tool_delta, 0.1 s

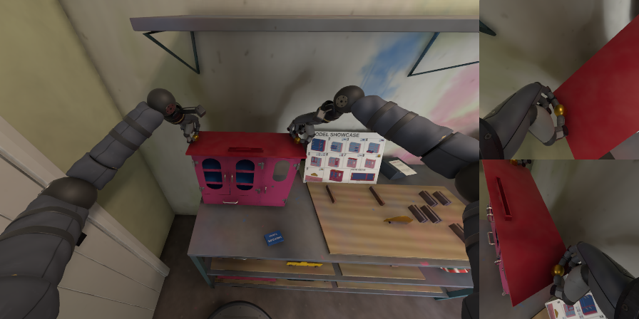R 231 378 516, 0 100 -1, -61 1 79, 9, tips 17 29 106, 18 64 108, 6 44 65, -10 40 58, -21 40 53. L -182 380 531, 0 100 0, -18 0 -98, 9, tips 18 -29 106, 18 -63 108, 7 -43 64, -10 -40 57, -21 -40 52. Base. Camera 1569, 0 68 73, 100 0 0

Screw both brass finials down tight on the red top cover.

R501497501500500544491t501506497i502492496m500500498r500500499l500501498 L500500500500501544491t500495497i502510495m500499499r500500500l500499499 B500500500
